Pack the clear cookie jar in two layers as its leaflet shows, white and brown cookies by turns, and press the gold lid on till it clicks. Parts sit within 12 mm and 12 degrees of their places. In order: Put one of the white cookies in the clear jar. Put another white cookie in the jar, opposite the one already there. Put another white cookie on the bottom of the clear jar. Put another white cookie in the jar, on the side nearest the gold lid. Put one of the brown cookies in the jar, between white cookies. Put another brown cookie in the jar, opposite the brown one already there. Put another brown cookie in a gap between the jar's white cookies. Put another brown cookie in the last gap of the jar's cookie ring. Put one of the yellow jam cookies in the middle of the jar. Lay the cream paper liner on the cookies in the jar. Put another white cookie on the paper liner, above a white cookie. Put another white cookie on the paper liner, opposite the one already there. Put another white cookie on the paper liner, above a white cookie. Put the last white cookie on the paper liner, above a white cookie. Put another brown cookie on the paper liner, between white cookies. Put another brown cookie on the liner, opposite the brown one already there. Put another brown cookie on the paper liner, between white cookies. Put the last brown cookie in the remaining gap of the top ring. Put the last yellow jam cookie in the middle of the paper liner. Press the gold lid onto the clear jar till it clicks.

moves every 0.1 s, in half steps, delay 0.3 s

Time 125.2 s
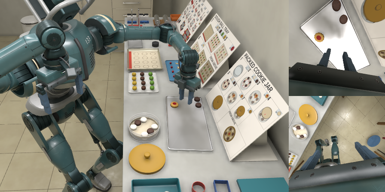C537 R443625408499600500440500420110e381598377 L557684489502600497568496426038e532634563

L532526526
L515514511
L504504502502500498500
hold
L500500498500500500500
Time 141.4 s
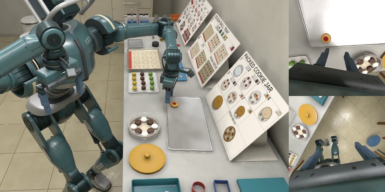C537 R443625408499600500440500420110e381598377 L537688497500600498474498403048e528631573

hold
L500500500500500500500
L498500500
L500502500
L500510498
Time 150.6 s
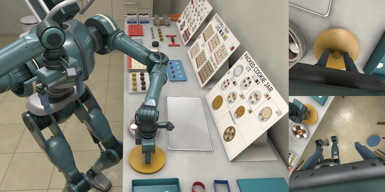C537 R443625408499600500440500420110e381598377 L508701419501600500505500400045e518639493

hold
hold
hold
hold
hold
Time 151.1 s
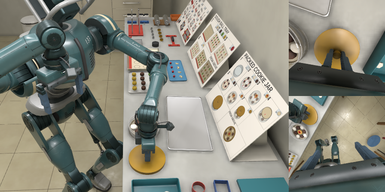C537 R443625408499600500440500420110e381598377 L508700419501600500505500400022e518639493

hold
L500486500
L500468500
L500442502
L502424506
L504426524
L504442548
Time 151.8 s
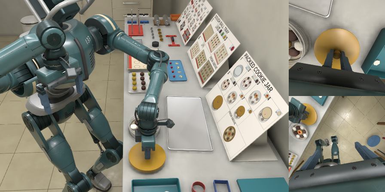C537 R443625408499600500440500420110e381598377 L508693419501600500505500400022e519635493

L505462573502500502500
L505478591
L505490601
L505500601
L505514597502498502500
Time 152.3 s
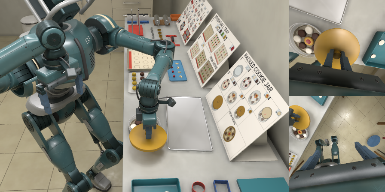C537 R443625408499600500440500420110e381598377 L509679434501600500505500400022e528629506

L504526585
L502530560
L502526532
L501516514
hold
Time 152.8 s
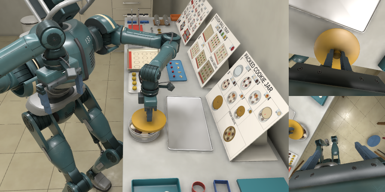C537 R443625408499600500440500420110e381598377 L510683457500600500506500400022e534632528

hold
hold
L496506500498502506500
L492514499497502512500
L490516499499500512500
L488512499499500510500
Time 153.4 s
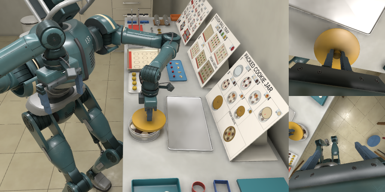C537 R443625408499600500440500420110e381598377 L510685459499600501506501400022e534633530

L486504499
L486500501
L486500499
L488502499
L492504499500500496500
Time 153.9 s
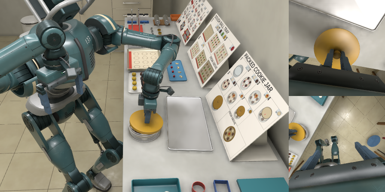C537 R443625408499600500440500420110e381598377 L507688459491600499505500400022e534636531

L496506500501500490500
L498506500501500488500
L498508500501500490500
L500512500
L500518500
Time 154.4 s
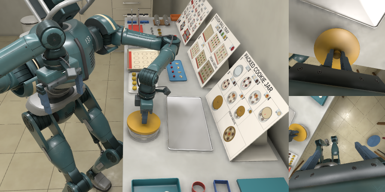C537 R443625408499600500440500420110e381598377 L505689459496600500505500400022e534636528

L500520500
L500526500
L500534500
L502540502
L502542502
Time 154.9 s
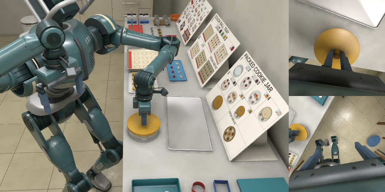C537 R443624408500600500440500420110e381598377 L504691459500600500505500400022e534636528

hold
hold
L502522502
L502508502
L502496502502500500500
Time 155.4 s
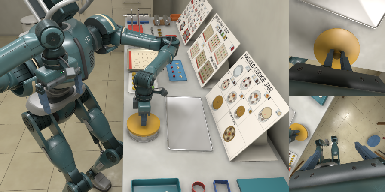C537 R443625408500600500440500420110e381598377 L505691459500600499505499400022e534637528

L502488500
L500488500
hold
hold
hold
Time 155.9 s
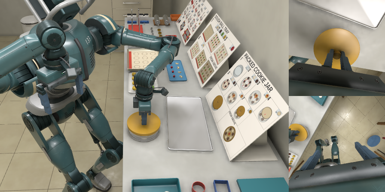C537 R443625408499600500440500420110e381598377 L505690459500600500505500400022e534636528

L500504500
L500510500500500500510
L500508500500500500505
hold
hold
L500498500500500500504
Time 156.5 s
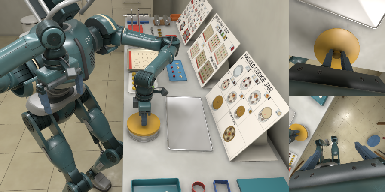C537 R443625408499600500440500420110e381598377 L505691459500600500505500400027e534636528

L500486500
L500468502500500500522
L495442508
L489422519
L479414535e507452521
L474420548
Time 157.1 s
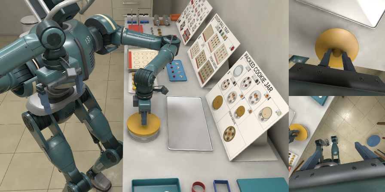C537 R443625408499600500440500420110e381598377 L505686459500600500505500400044e534633528

L472432552
L475448546
L482476533
L488500521
L495506510
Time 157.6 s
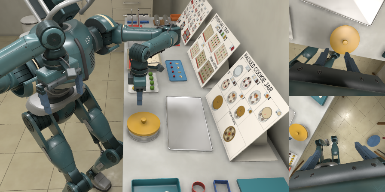C537 R443625408499600500440500420110e381598377 L498665470500600499505499400050e535622535

L498502502
hold
L500500500
hold
hold
